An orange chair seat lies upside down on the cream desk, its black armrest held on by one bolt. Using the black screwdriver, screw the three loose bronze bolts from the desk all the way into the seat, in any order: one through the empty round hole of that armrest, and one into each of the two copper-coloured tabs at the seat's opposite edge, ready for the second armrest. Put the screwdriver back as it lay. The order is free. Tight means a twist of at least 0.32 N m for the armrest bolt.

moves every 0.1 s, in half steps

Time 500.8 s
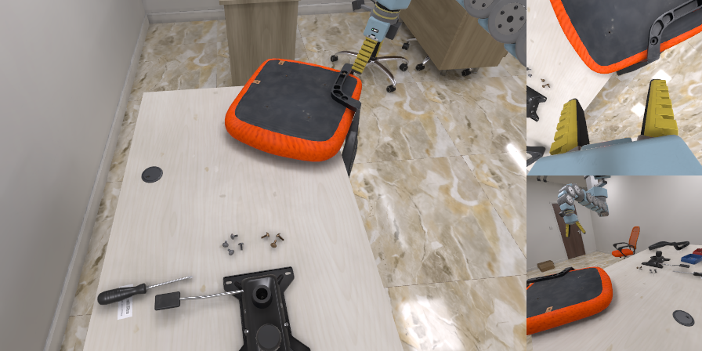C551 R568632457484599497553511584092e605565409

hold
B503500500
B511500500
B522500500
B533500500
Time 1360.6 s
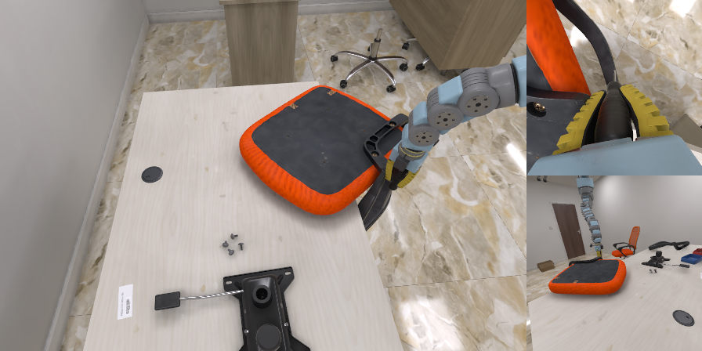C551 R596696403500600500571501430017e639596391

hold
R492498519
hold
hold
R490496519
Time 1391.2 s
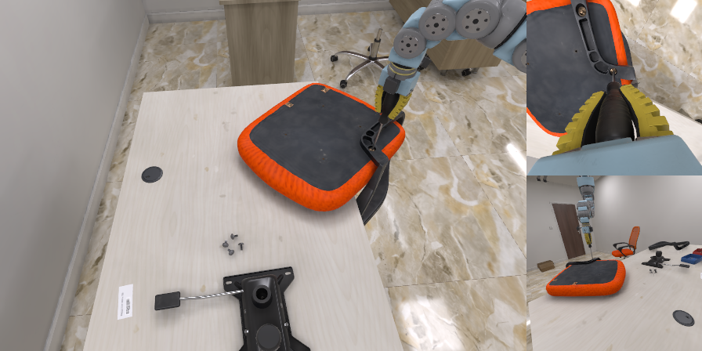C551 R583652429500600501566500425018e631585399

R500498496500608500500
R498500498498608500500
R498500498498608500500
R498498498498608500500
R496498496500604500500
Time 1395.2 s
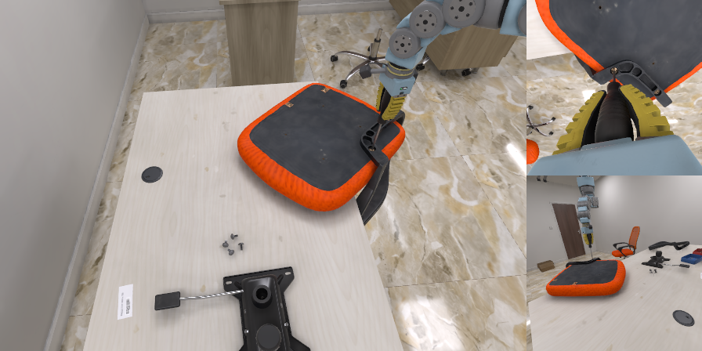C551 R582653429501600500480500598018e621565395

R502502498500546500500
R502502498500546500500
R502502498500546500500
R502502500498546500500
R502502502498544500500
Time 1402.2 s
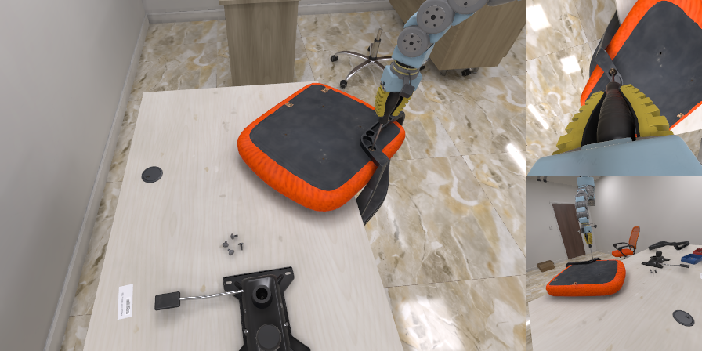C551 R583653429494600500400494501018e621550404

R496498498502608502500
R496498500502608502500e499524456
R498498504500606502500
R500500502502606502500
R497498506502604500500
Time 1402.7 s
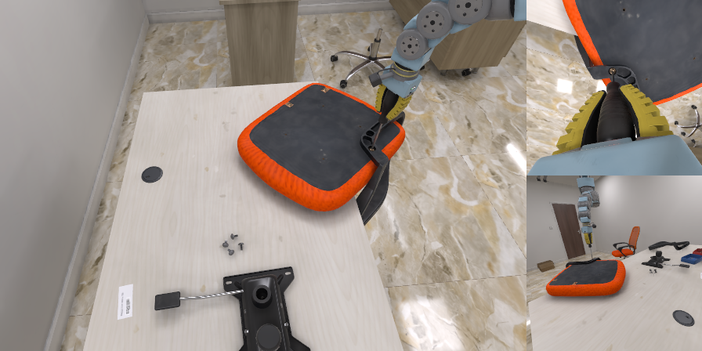C551 R582652429496600505449494586018e621556394

R498500502502602500500
R498500502504602500500e500536482
R498500502504602500500
R500502504502582500500
R502502504502540500500
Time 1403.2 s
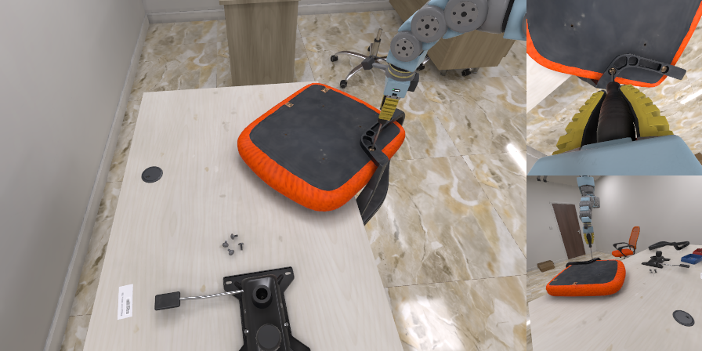C551 R582652429501600506529494596018e621565390

hold
hold
hold
R500500502502456498500
R500500502502412498500
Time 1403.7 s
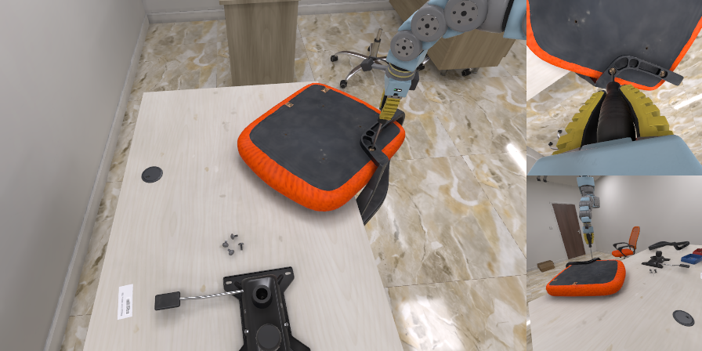C551 R582652429501600506520494598018e621565391

R502500504502400500500e500478498
R502498502502400500500
R500496500504400500500
R500498502502400500500
R500498504500398500500
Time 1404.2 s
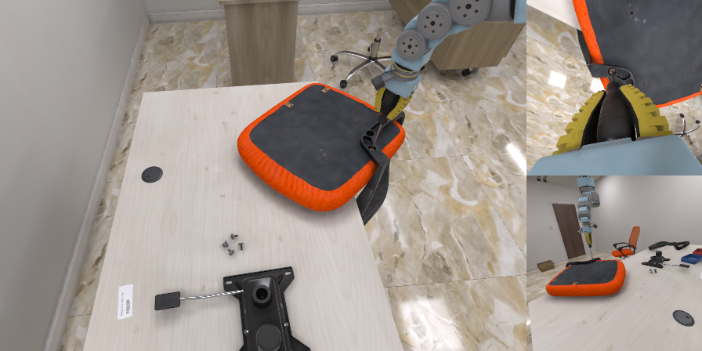C551 R583652429495600504424494564018e621557393

R498498502500396500500
R498496500500394502500
R498496500500394502500
R502496500500394502500
R498498500498394500500
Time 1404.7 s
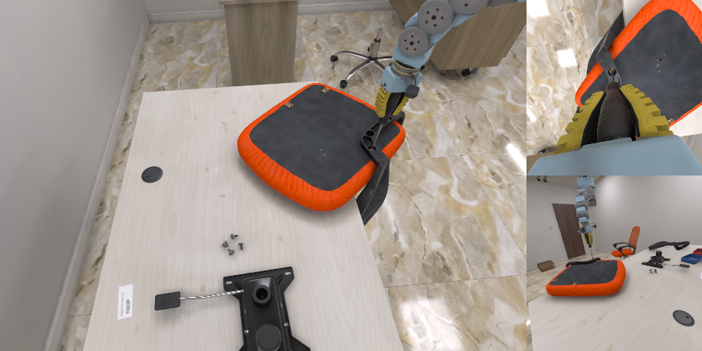C551 R583652429494600500403494478018e621550403

R498496502498394500500
R498496500498394500500
R502498498498394500500
R500500500496394500500
R500502500496394500500
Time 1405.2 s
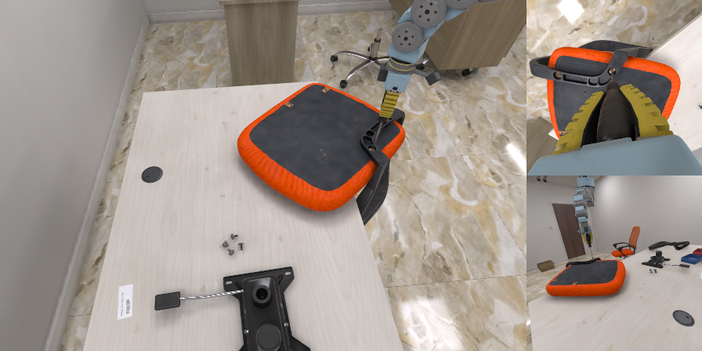C551 R582652430499600494468494405018e621552408

R504502498498394502500
R502500496498394500500
R500498500496394498500
R500502500496394498500e516542502
R502502498498394498500
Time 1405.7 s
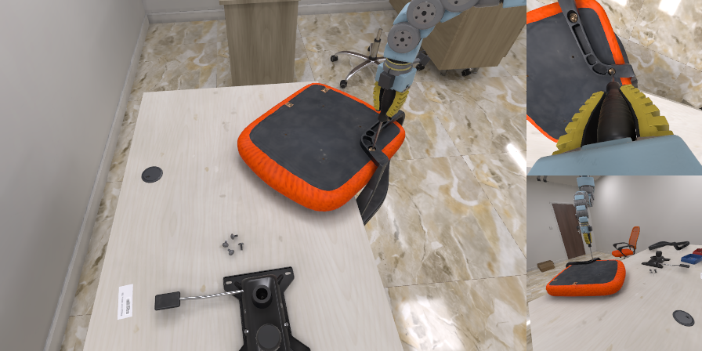C551 R582651430505600496572494431018e623557409

R504504498498394500500
R502502500498396498500
R500500500498396496500
R502504496500396498500
R504498500500426498500
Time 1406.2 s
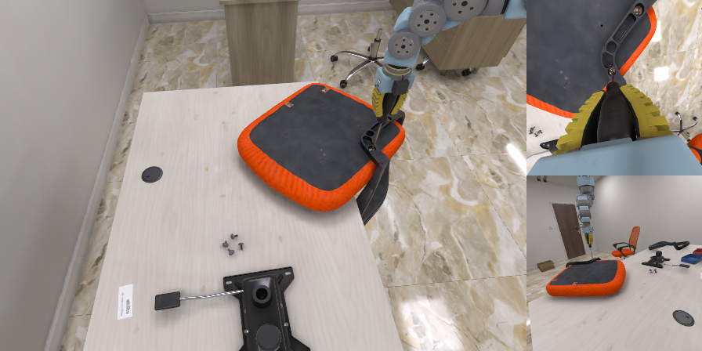C551 R582652430506600502597494522018e625562408

R504496502498470498500
hold
hold
R502500500500546496500
R502500500500592496500
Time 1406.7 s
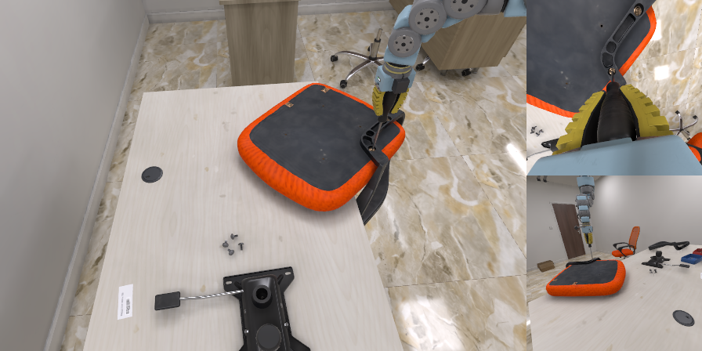C551 R582652430506600501599494514018e625562408

R504500498500606498500
R506498499498608498500
R502498498498606496500
R502498496498606496500
R504500496498606498500
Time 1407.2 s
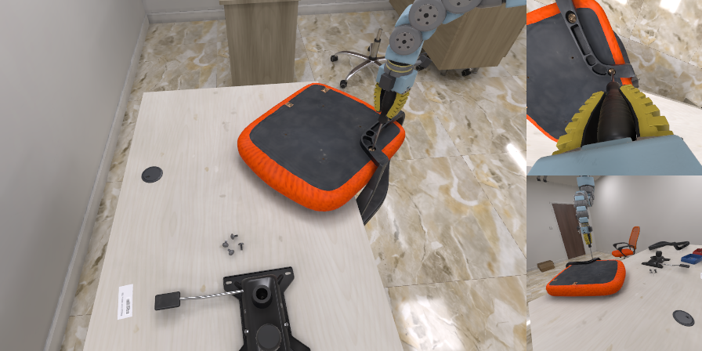C551 R583652430502600496555495417018e623557410

R502496498496606498500
R498500498496606496500
R495498494498606496500
R498498496498606498500
R500498496498604500500
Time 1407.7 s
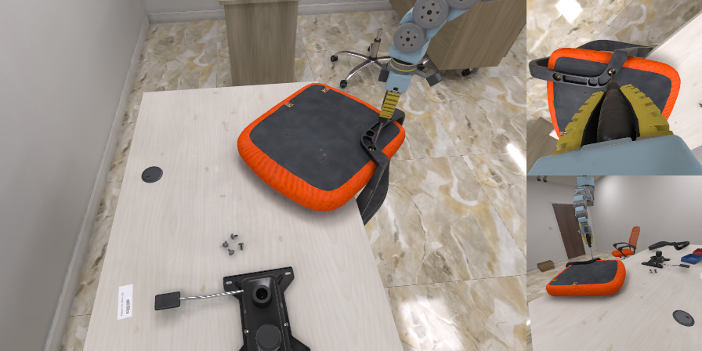C551 R583652430497600494457494410018e622551409

R500498496498604500500
R500500496498606500500
R498498498498606500500
R494496501498606498500
R496498500498606500500
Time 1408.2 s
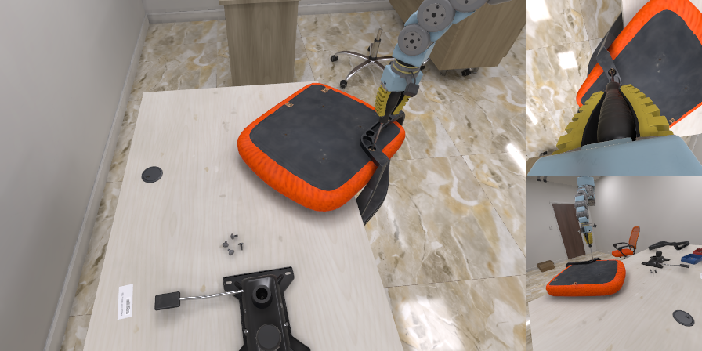C551 R583652429494600498402494480018e621549404

R498498500500604502500
R496498502500604500500
R494498503500606498500
R498500502502606500500
R500500502504606500500
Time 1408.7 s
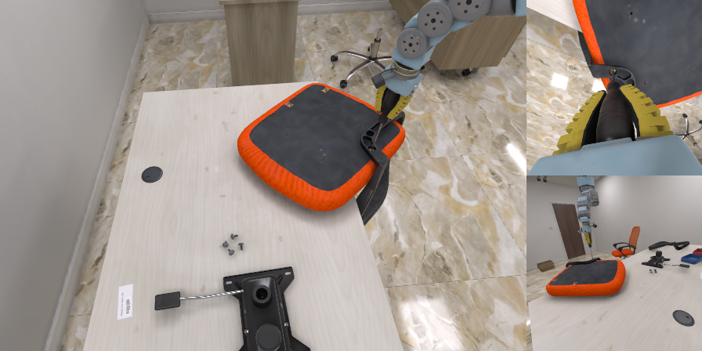C551 R583652429495600504440494580018e621555395

R496498500504604500500
R498500502502600498500
R498498502502600500500
R498500504502598500500
R498500498500566500500
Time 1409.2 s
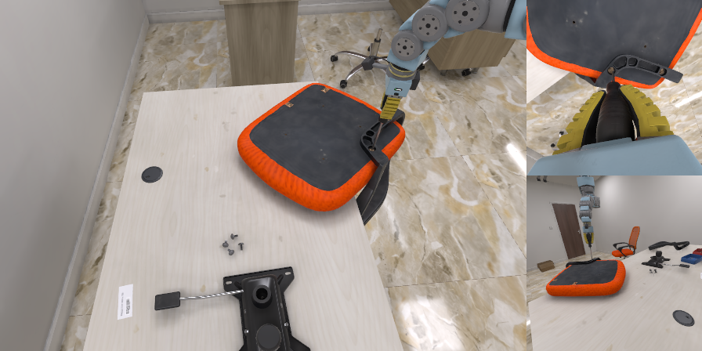C551 R582651429502600507528493596018e621564390

R498498502500526500500
hold
hold
R500498500498498500500
R500494502496492500500
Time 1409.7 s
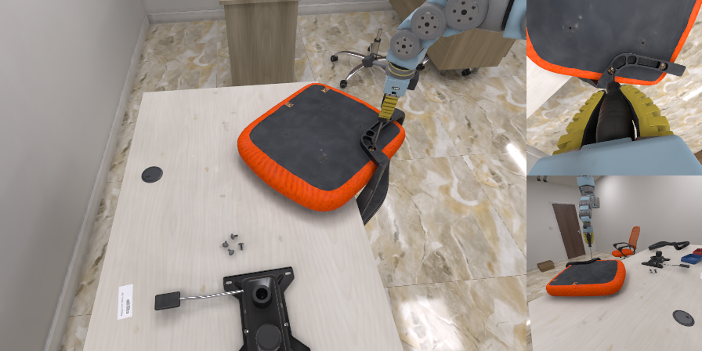C551 R582651429502600506533494594018e621565391

R500492500496456500500
R500492498496418500500
R502494496498402500500e498472502
R500494500498400500500
R498496498496398498500
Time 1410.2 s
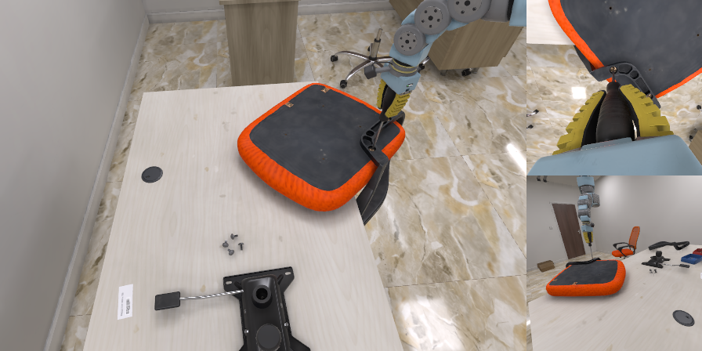C551 R582650429499600503463497593018e621559392

R504498500498396498500
R504498500498394498500
R500498498498390496500e493472527
R498498502498390496500
R502498500498390498500
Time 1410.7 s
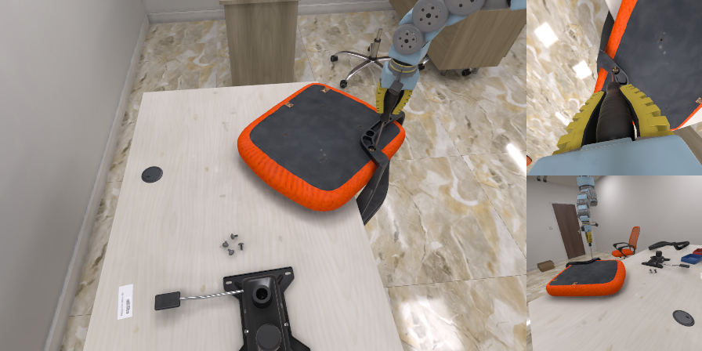C551 R583650429501600500400501504018e619553398

R502498502498388500500
R502496502498388500500
R502500502498390500500
R500498500498390500500
R502498500498390500500
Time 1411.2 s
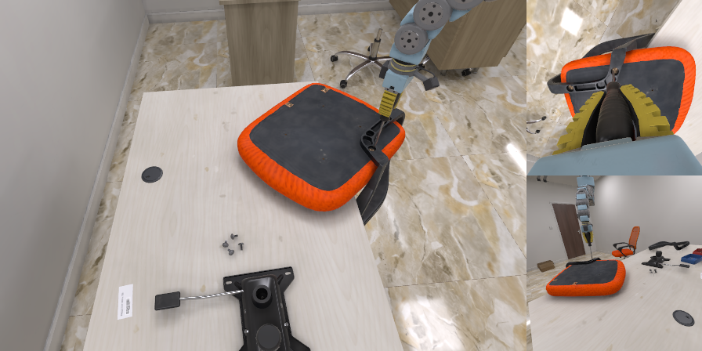C551 R583650429500600500449500414018e619548404

R500498502498390500500
R498498500500388500500
R498498498500388500500
R500498502498390500500
R500498502498390500500
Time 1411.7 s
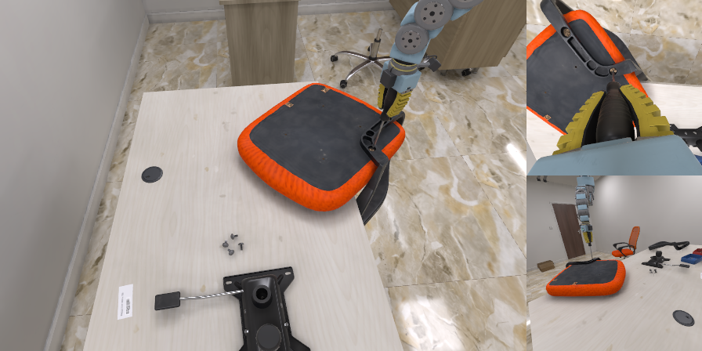C551 R583650429501600500551500414018e620548407

R502500498500388502500
R502502498500388502500
R500500502498390500500
R500498502498390500500
R500500498500416500500
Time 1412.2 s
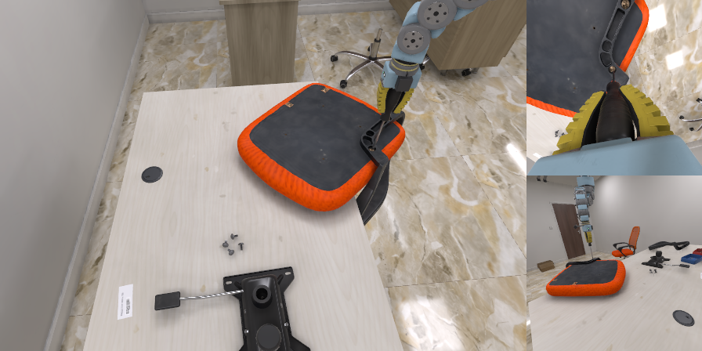C551 R584650429500600500600500501018e624550409

R498502498500460500500
hold
R502500500
hold
R500500500500514500500
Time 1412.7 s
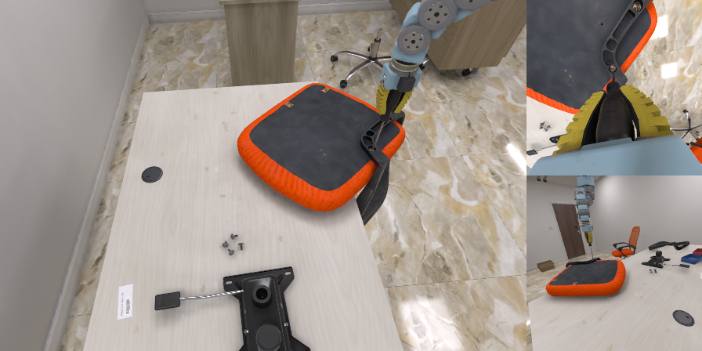C551 R583650429500600500600500510018e625551409

R498502500500540500500
R498500500500560500500
R498500500500564500500
R496500502500564500500
R496502500500564500500
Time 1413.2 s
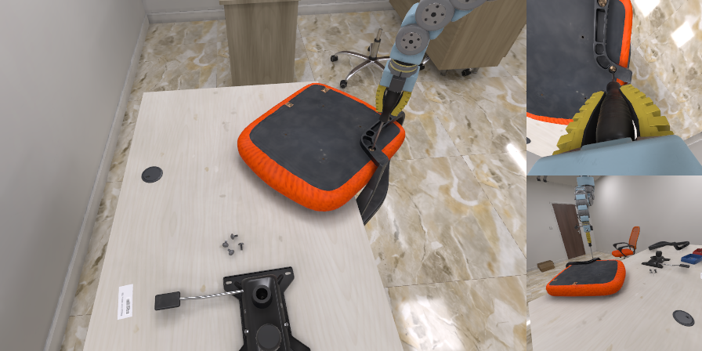C551 R583650429500600500589500454018e623550409

R496502498502550500500
R500500498502522500500
R500500500500504500500
hold
hold
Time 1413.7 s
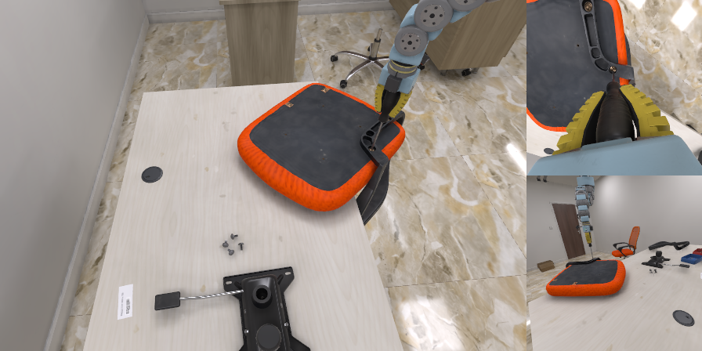C551 R582651429500600500580500441018e622550408

R502500502
R504504502
hold
R500504500
hold
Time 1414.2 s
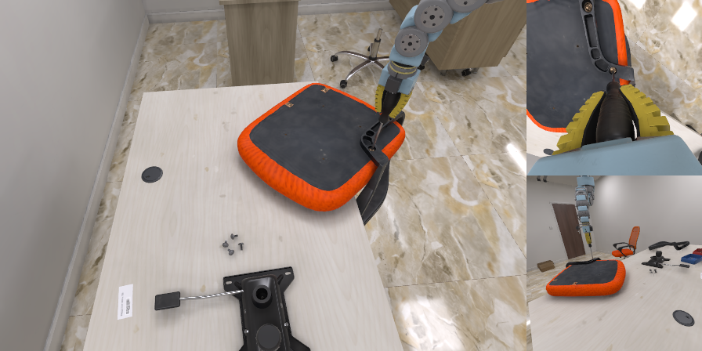C551 R583652429500600500581500441018e622550408

hold
hold
R498500500
hold
R498502500
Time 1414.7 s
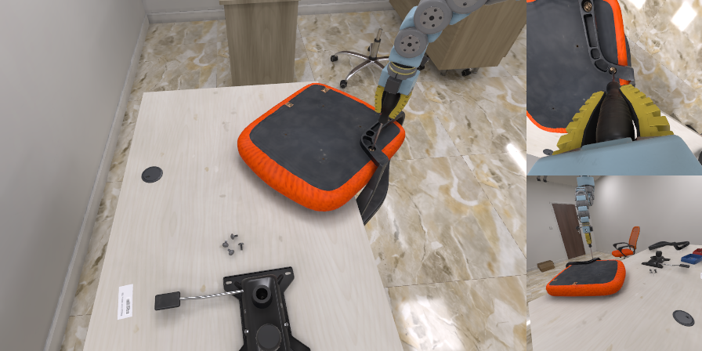C551 R583652429500600500581500441018e622551408

R498502500
hold
R500502500
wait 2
R500500500
R502500500
hold
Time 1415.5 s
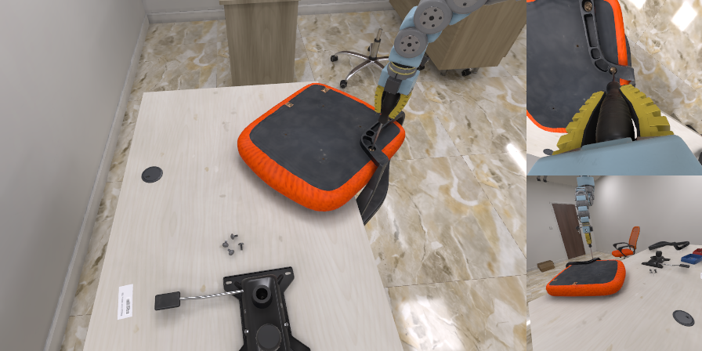C551 R583652429500600500581500441018e622551408

hold
hold
hold
R500502502
hold
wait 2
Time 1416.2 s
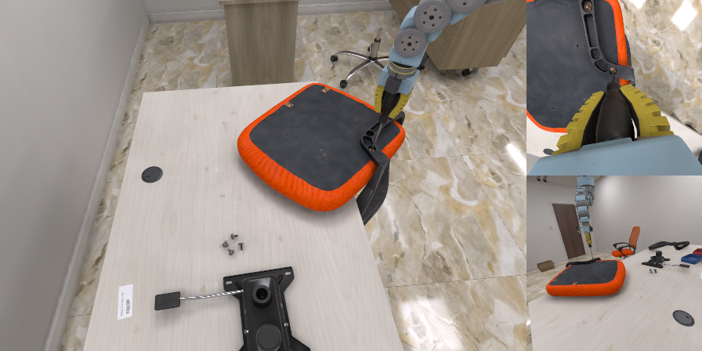C551 R583652429500600500581500441018e622551409

R500500500
hold
R500498500
hold
R500500500
R500502500
R500502500
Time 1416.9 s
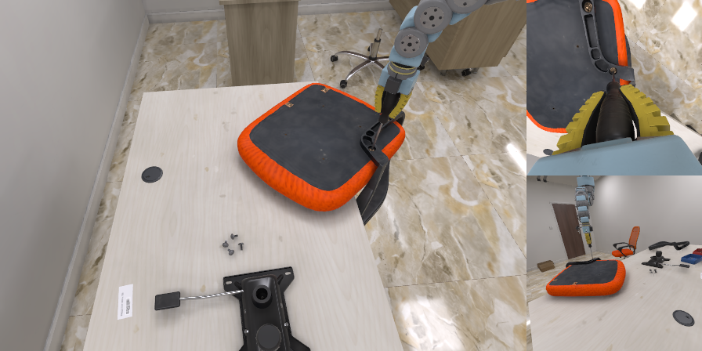C551 R583652429500600500581500441018e622551408

hold
hold
R500500498
hold
hold
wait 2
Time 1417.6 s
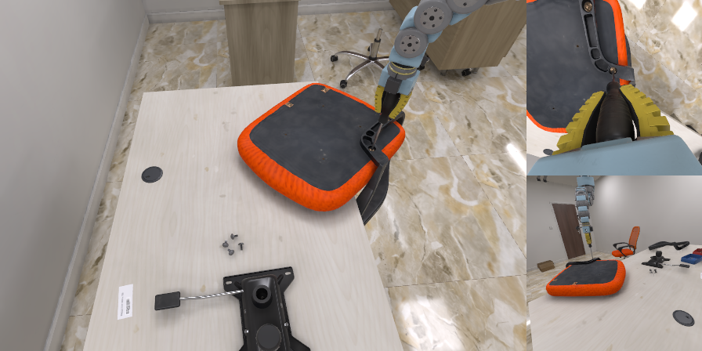C551 R583652429500600500581500441018e622551408

R500502498500502500500
R500502498500514500500
R500502498500520500500
R500502500500490500500
R500502500500460500500
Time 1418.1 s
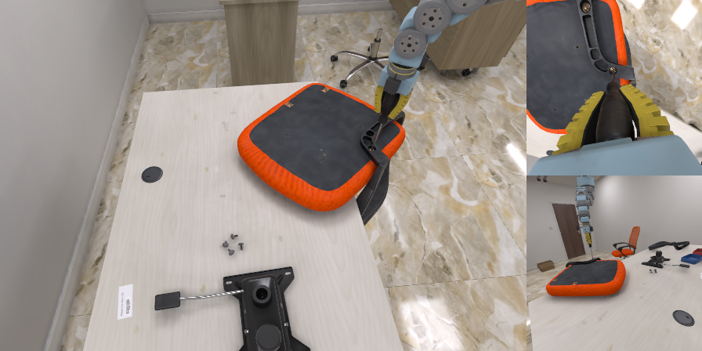C551 R583652429500600500579500438018e622551408

R500502500500480500500
R500502500500512500500
R500502502498516500500
hold
hold
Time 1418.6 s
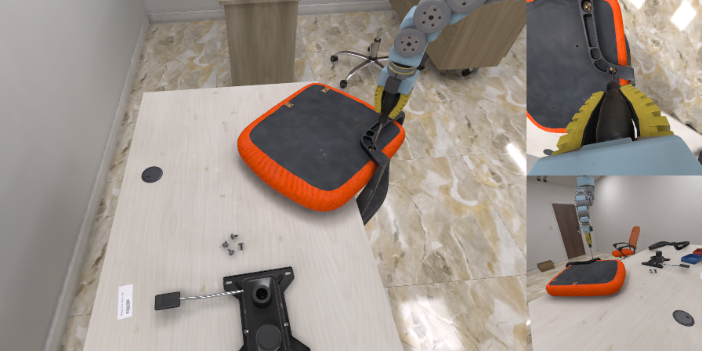C551 R583652429500600499580500440018e622551408

hold
R500500500
hold
hold
hold
hold
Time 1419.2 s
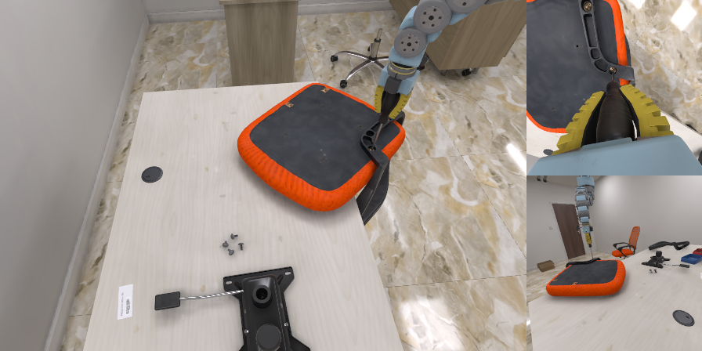C551 R583652429500600500580500440018e622551408

R502502498502502500500
R502502498502514500500
R502502500500520500500
R502502500500490500500
R502502500500458500500
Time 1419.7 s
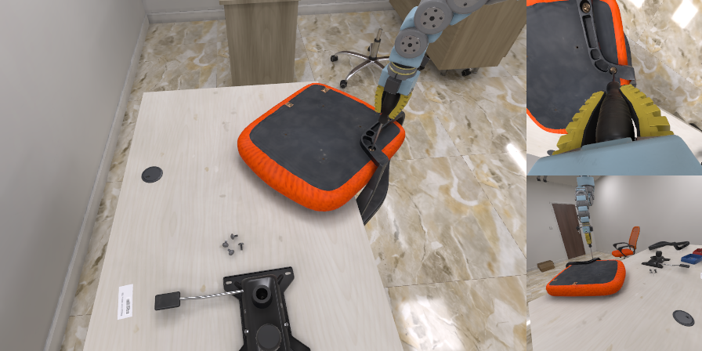C551 R583652429500600500579500438018e622551408

R502502500500478500500
R502502500500512500500
R498502498500516498500
hold
R500502500500502500500
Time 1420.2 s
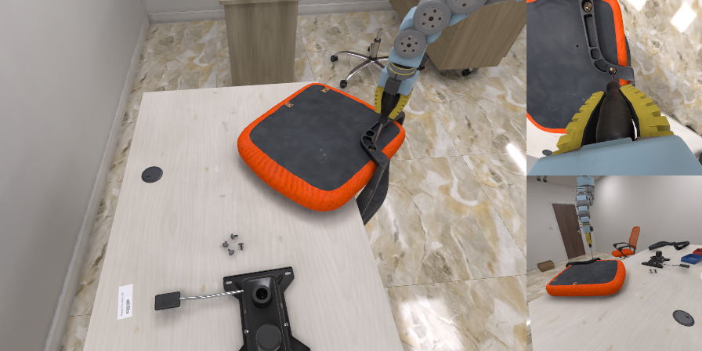C551 R583652429501600500581500441018e622551408

hold
hold
R500500500
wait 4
R500502498
hold
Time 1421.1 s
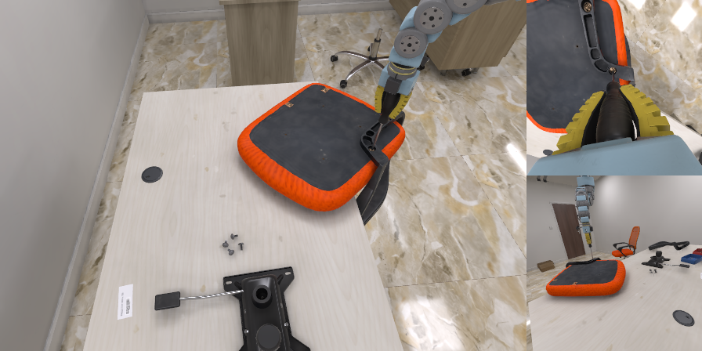C551 R583652429500600500580500440018e622551408

hold
R500502500
hold
hold
R500500500
R500498500
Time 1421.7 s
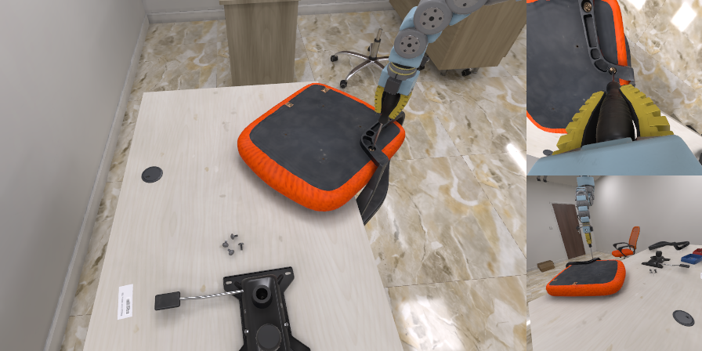C551 R583652429501600500580500441018e622551408

hold
hold
R500502500
hold
hold
R498500500
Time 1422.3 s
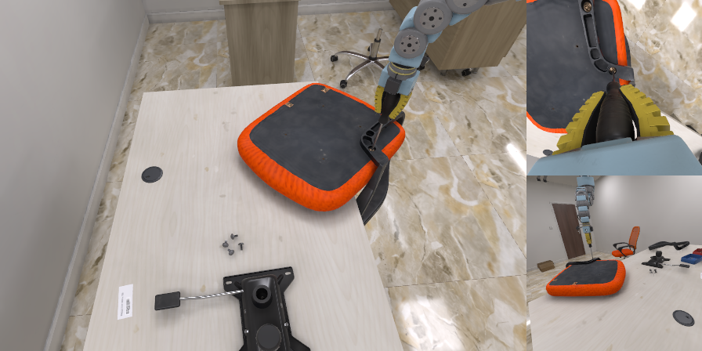C551 R583652429500600500580500441018e622551408

hold
hold
R500500502500500502500
hold
hold
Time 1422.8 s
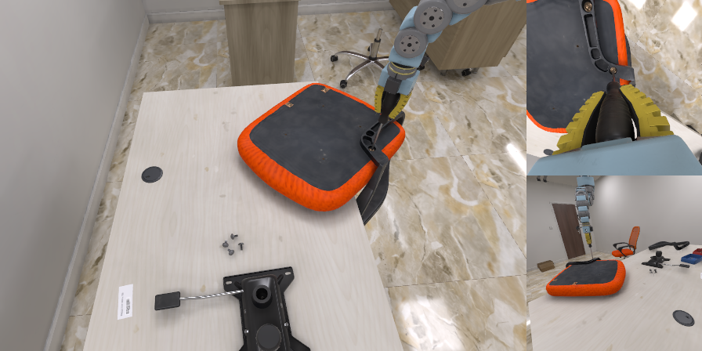C551 R583652429500600500580500441018e622551408

hold
hold
R502500498
hold
hold
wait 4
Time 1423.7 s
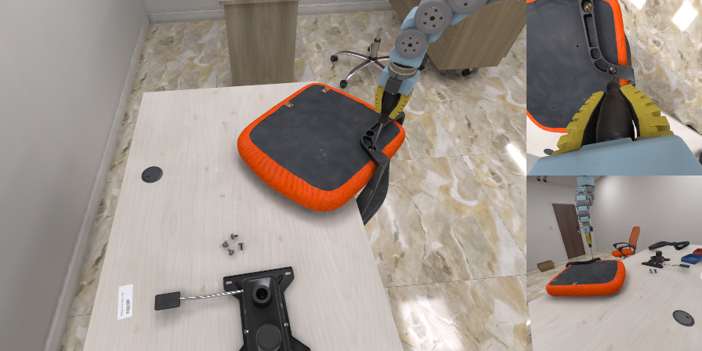C551 R583652429500600500580500441018e622551408

R500500502
hold
R500500502
hold
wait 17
R500498500
